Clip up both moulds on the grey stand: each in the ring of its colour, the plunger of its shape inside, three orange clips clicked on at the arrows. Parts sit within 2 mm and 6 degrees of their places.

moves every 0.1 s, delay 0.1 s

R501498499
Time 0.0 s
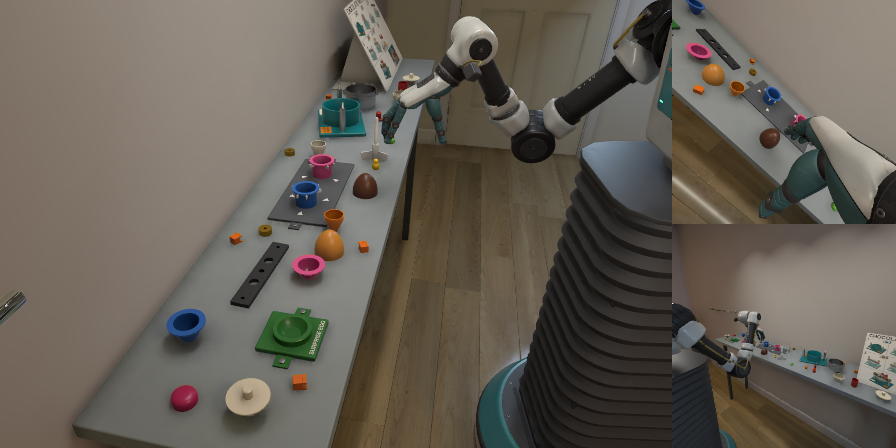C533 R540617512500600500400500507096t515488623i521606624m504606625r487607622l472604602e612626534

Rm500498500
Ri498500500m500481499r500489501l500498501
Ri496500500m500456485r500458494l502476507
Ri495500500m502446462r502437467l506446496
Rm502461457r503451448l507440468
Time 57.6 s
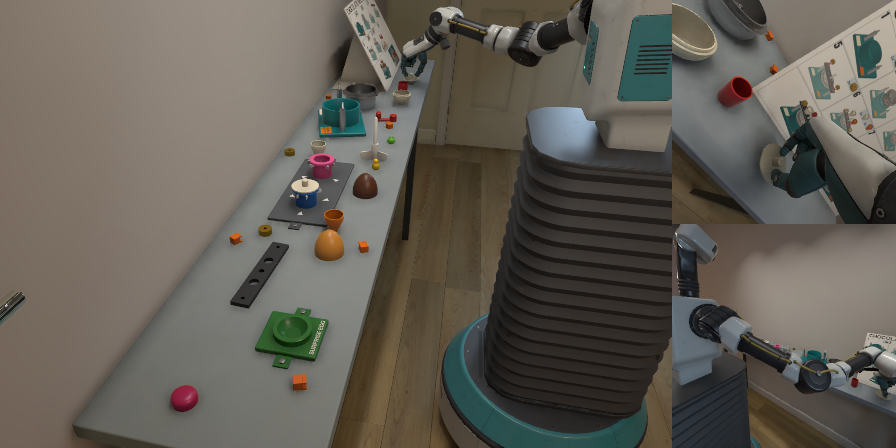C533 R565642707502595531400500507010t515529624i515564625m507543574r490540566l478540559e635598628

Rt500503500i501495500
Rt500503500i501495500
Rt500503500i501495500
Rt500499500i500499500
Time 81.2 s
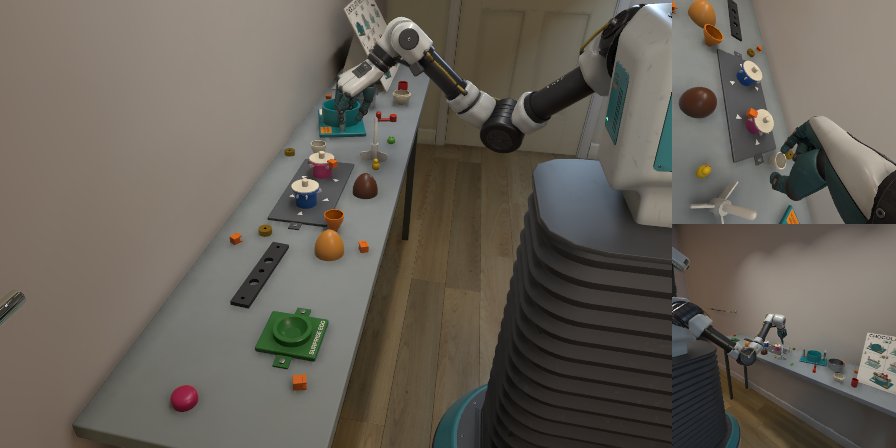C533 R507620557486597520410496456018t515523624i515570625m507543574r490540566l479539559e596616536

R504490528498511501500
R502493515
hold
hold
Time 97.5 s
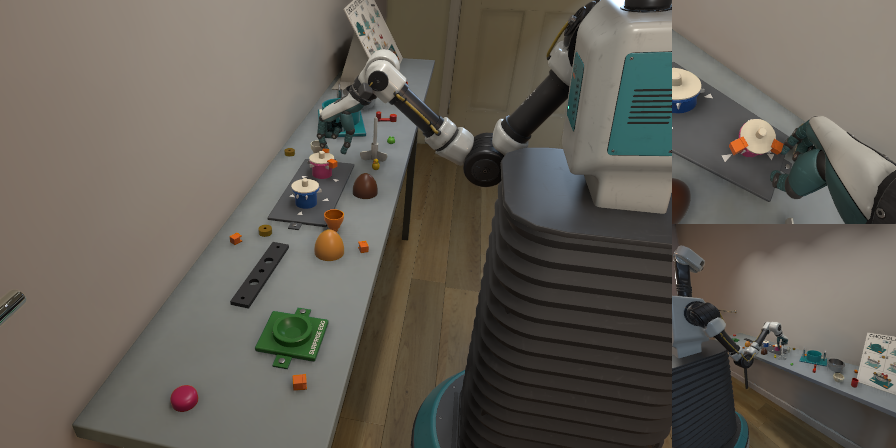C533 R497638545499600494403500525015t515526624i515568625m506543574r490540566l478539560e581633515

R497499487
Ri501499500
R498499492i501498500
R500499497
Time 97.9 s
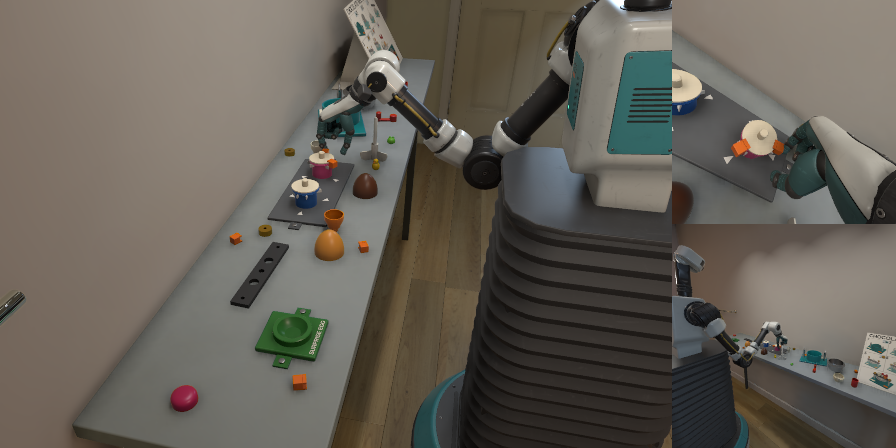C533 R497638544499600495404500526015t515526624i514569626m506543574r490540566l478539560e581633513

R501498501i501497499
R502497505
R503489506
R503477505i501498500
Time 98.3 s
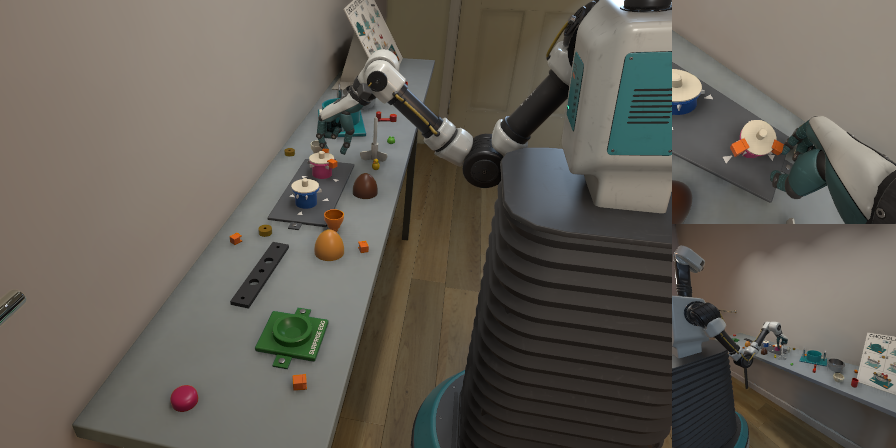C533 R497638545499600493403501525014t515526624i515567625m506543574r490540566l478539560e582633518

R502474503i500500501
R501483501
R500494500i499501500
hold
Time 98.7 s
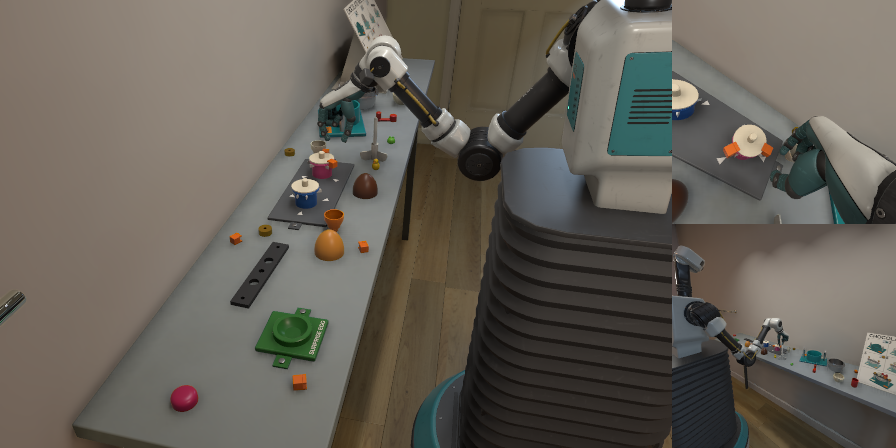C533 R497631547499600493403500524014t515526624i515567626m506543574r490540566l478539560e579630520

hold
R502493506501502500500t500498500i500502500
R504488514502504500500
R506483527505508499500t500499500
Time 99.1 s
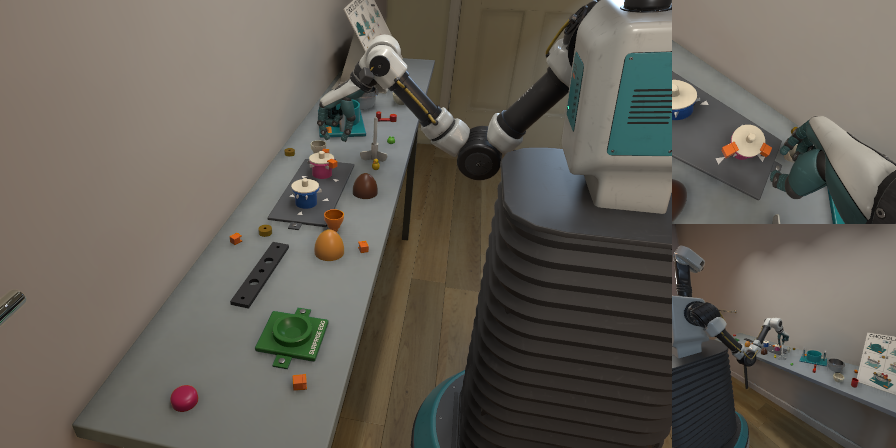C533 R497630549499600494403500526016t515525624i515568625m506543574r490540566l478539560e579630523

R508482536507513498500
R509481542508516497500
R509482543509517496500
R509482544509517496500
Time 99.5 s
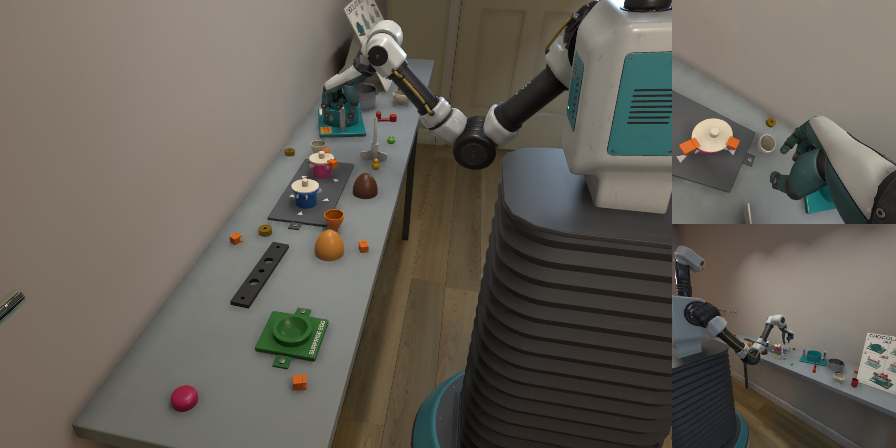C533 R501623564502600503409500542017t515524624i515569625m506543574r490540566l478539560e577625530

R508483542508516496500
R507486534507513496500
R505490524505510497500
R503493512503505498500
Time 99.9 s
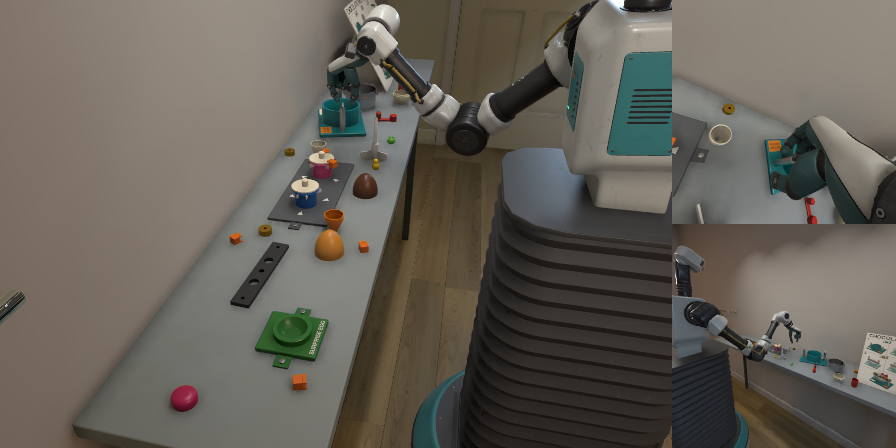C533 R504618580509599512420500560017t515524624i515569625m506543574r490540566l478539560e574620535

hold
hold
hold
hold
hold
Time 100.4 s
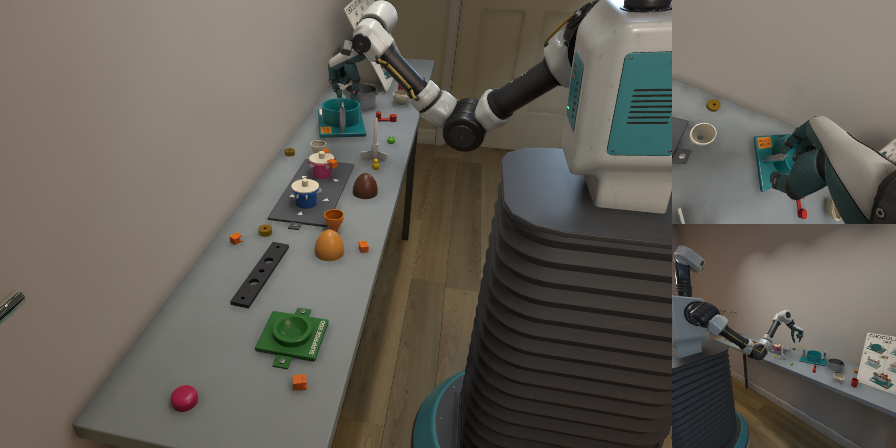C533 R504617582510599513422500562017t515524624i515569625m506543574r490540566l478539560e574620535

B501497500
B503489500
B505477500
B508465500
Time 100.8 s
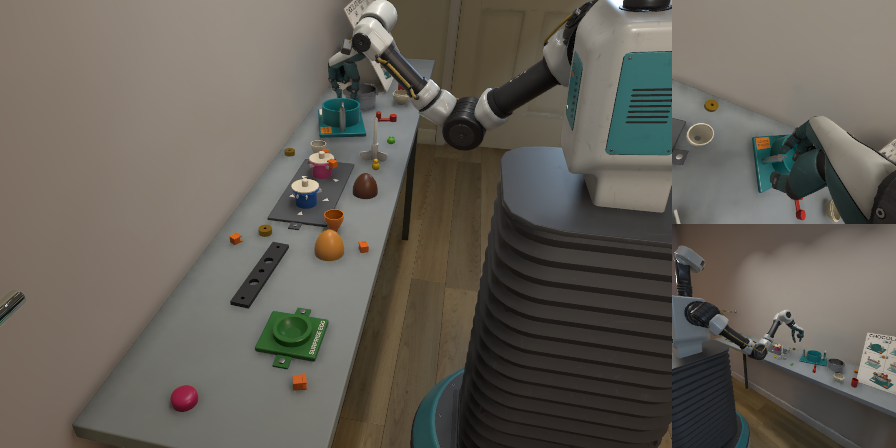C533 R504616586510599513421500562017t515524624i515569625m506543574r490540566l478539560e574620541

B511455500
B512448500
B513443501
B514441501
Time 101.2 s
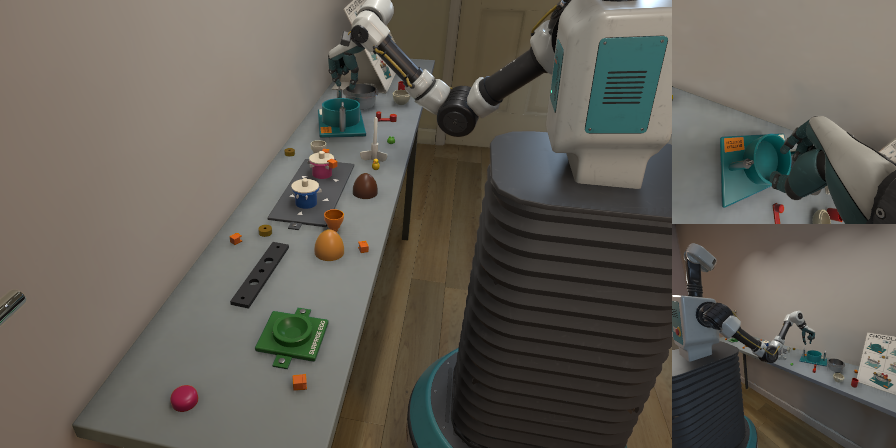C533 R504617610510599513421500562017t515524624i515569625m506543574r490540566l478539560e574620563

B514442500
B513444500
B512451500
B510458500
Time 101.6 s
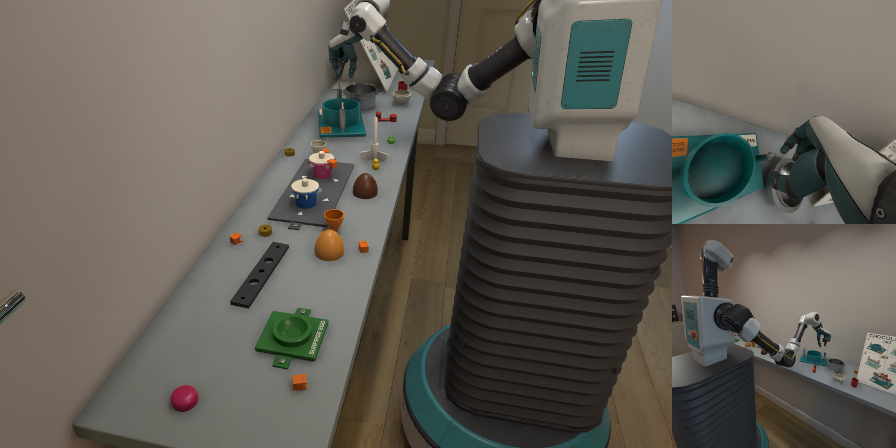C533 R504617635510599513421500562017t515524624i515569625m506543574r490540566l478539560e574620588

B507468500
B505478501
hold
hold
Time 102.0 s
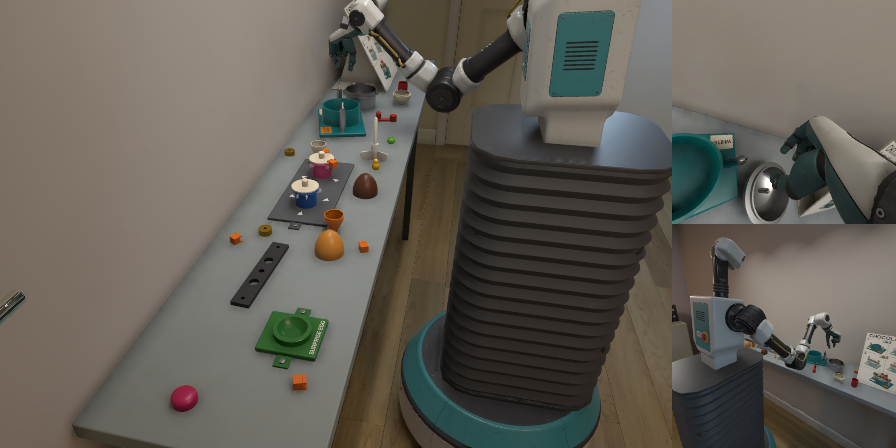C533 R504617645510599513421500562017t515524624i515569625m506543574r490540566l478539560e573620598

hold
hold
hold
hold
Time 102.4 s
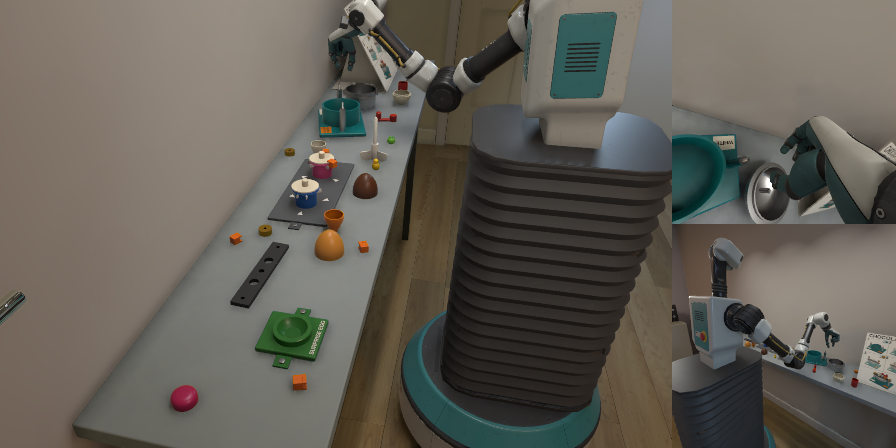C533 R504617644510599513421500562017t515524624i515569625m506543574r490540566l478539560e574620598

hold
hold
hold
R502501506501502499500
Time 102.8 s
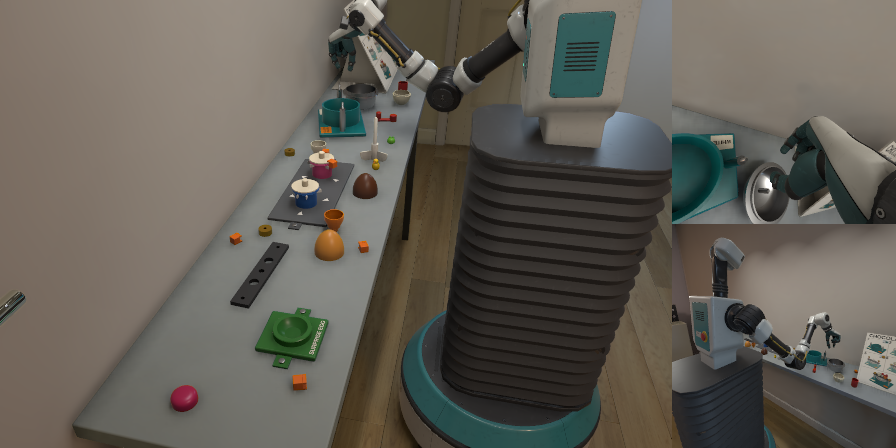C533 R504617644510599513421500562017t515524624i515569625m506543574r490540566l478539560e574620598

R503505515502505498500
R504509525503508498500
R504512532505510497500
R506516538505512496500
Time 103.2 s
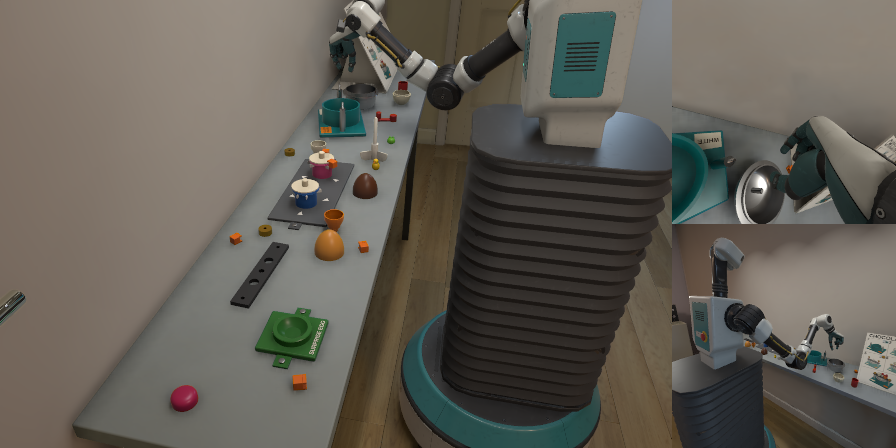C533 R505621654515598515428500569017t515524624i515569625m506543574r490540566l478539560e574618601

R507518541505513495500
R508520542506514494500
R507522541506514494500
R508524536505513494500
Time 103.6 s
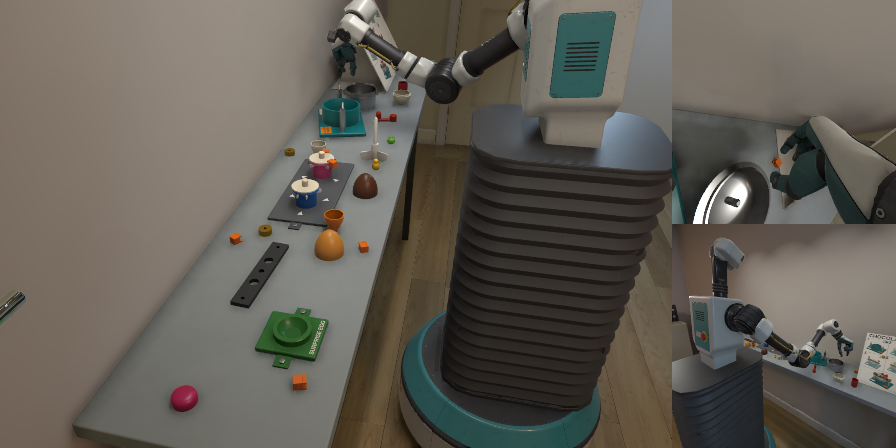C533 R509630671526595518442501581017t515524624i515569625m506543574r490540566l478539560e573615604

R508523531504512495500
R507521521504509496500
R506516513503506498500
R504509504502503499500
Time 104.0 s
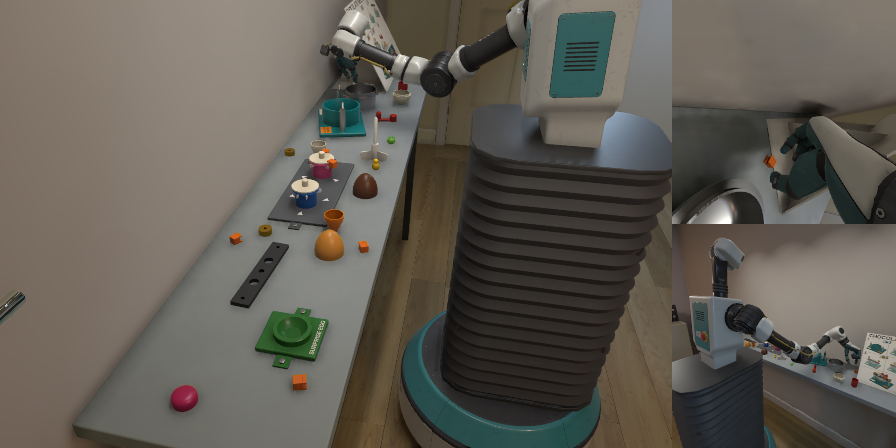C533 R512639681534592518453500588017t515524624i515569625m506543574r490540566l478539560e571612605

R502501501
hold
hold
hold
R504505504
